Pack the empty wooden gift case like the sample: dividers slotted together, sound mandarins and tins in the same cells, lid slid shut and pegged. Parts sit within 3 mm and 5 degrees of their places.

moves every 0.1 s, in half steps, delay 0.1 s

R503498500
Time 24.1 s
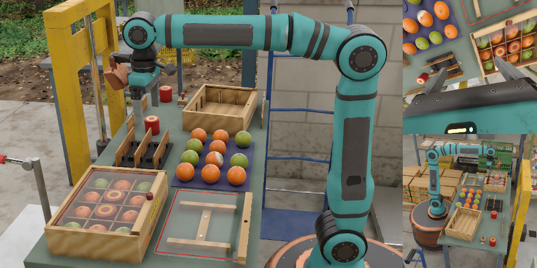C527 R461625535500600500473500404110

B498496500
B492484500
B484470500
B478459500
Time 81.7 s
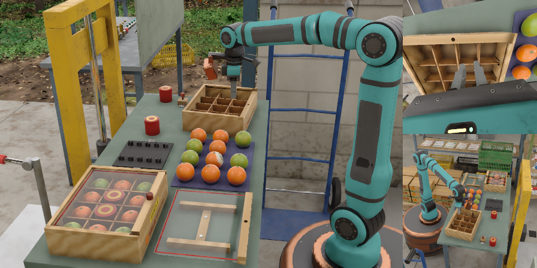C527 R529659644500600501493501400023

R520500354498472501534
R519502357498472501500
R517508364498474501500
R516520375498476501500
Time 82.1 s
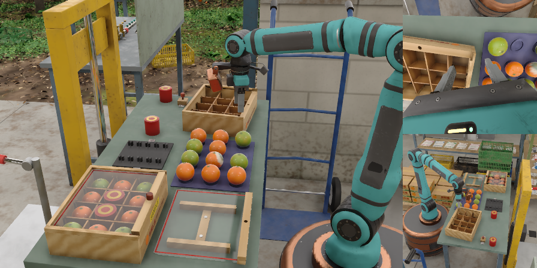C527 R532659618500600501511501401068

R513532392497480500500
R511542422499486498500
R506544452500492500500
R503532478498496501500
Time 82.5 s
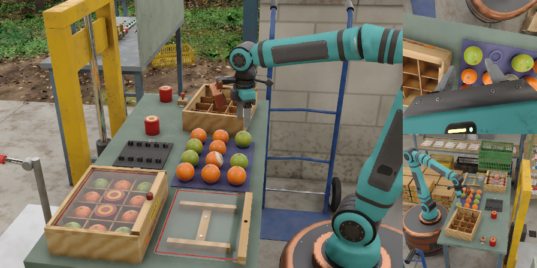C527 R534664602500600500522500402068

hold
R502502499
hold
hold
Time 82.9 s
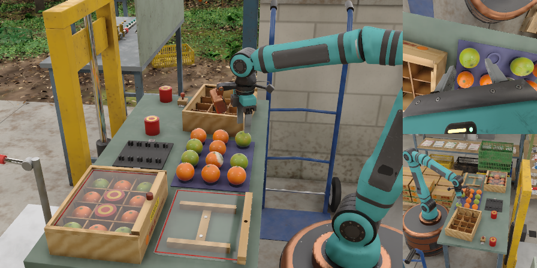C527 R535668599500600500523500403068

R502498499
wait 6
R501498502
hold
hold
hold
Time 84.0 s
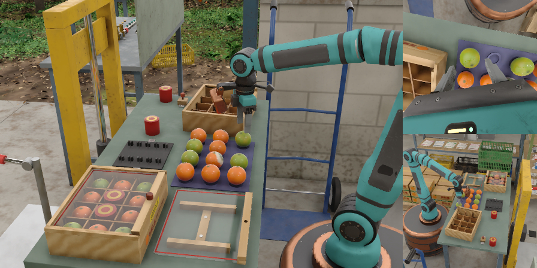C527 R535668599500600500523500403068

R504510499
R506524501
R506536501
R504540502
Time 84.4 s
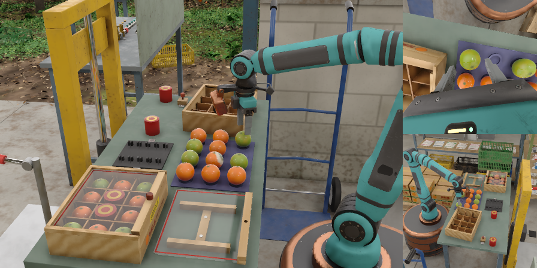C527 R535671599500600500523500403068

R503538500
R503534500
R502522499
R502510499
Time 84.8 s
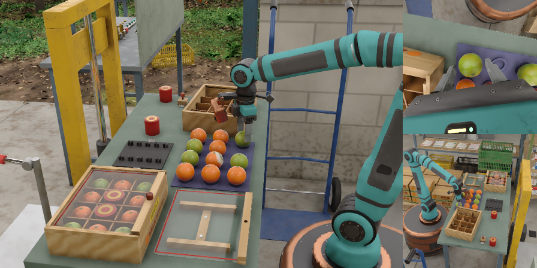C527 R535678600500600500523500403068

hold
hold
R502498499500500500485
hold
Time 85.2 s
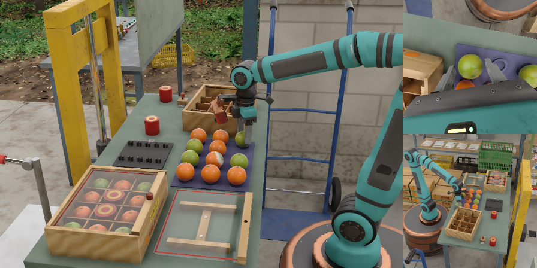C527 R535679600500600500523500403067

hold
hold
R500498500500500500496
hold
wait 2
